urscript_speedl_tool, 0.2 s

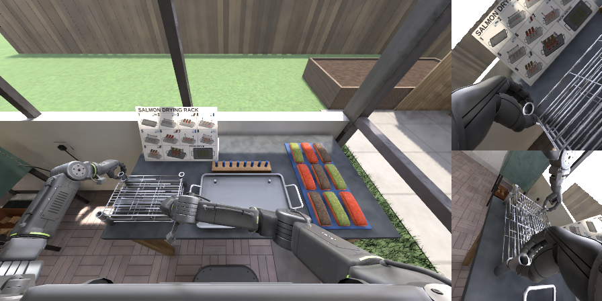R -201 594 195, -5 100 3, -87 -5 50, 17, tips 13 25 104, 20 55 105, 5 54 105, -8 34 53, -17 33 47. L -482 595 374, 1 100 5, -18 5 -98, 18, tips 13 -25 104, 20 -55 105, 5 -55 105, -8 -33 52, -17 -33 47. Base. Head 0 49. Camera 699, 0 75 66, 100 0 0

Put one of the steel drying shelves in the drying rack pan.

speedl(in_tool([-0.090, -0.141, -0.051, 0.00, 0.00, 0.00]), a=5) # right
rq_move(246) # right
set_thumb([0.000, 0.000, 0.000]) # right
set_index([0.000, 0.000, 0.000]) # right
set_middle([0.000, 0.000, 0.000]) # right
set_ring([0.000, 0.000, -0.007]) # right
set_little([0.002, 0.000, -0.006]) # right
speedl(in_tool([0.167, -0.041, -0.049, 0.00, 0.00, 0.00]), a=5) # left
rq_move(245) # left
set_thumb([0.000, 0.000, 0.000]) # left
set_index([0.000, 0.000, 0.000]) # left
set_middle([0.000, 0.000, 0.000]) # left
set_ring([0.000, 0.000, -0.007]) # left
set_little([-0.003, 0.000, -0.006]) # left
set_base([0.000, 0.000, 0.00])
set_head([0.00, 0.00])
